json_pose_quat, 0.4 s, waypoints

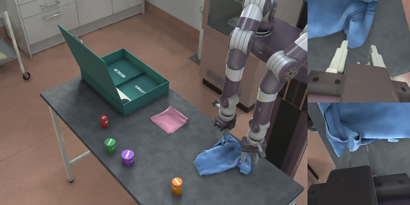R 342 -76 81, -1 -1 -100, 100 -1 -1, 35. L 355 95 70, 1 1 -100, -73 68 0, 44. Base. Camera 1330 620 1317, -47 -58 -66, -77 64 0
{"right": {"position": [0.342, -0.076, 0.081], "rotation": [0.000, -0.710, -0.704, 0.007], "gripper": 0.035}, "left": {"position": [0.355, 0.095, 0.070], "rotation": [0.005, -0.399, 0.917, 0.001], "gripper": 0.044}, "base": [0.000, 0.000, 0.000]}

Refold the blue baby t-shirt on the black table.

{"right": {"position": [0.342, -0.072, 0.079], "rotation": [0.000, -0.710, -0.704, 0.005]}, "left": {"position": [0.353, 0.094, 0.068], "rotation": [0.005, -0.383, 0.924, 0.001]}}
